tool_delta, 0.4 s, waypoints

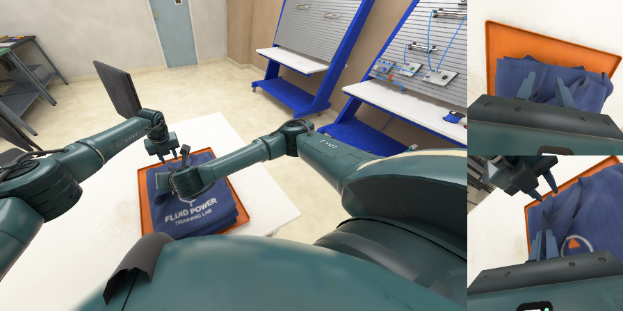R -215 440 318, -53 66 54, 85 34 41, 6. L -269 482 443, -5 99 11, 90 0 44, 39. Base. Camera 581, 0 72 69, 100 0 0

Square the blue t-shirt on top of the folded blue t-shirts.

R500500500500500500499 L505479474
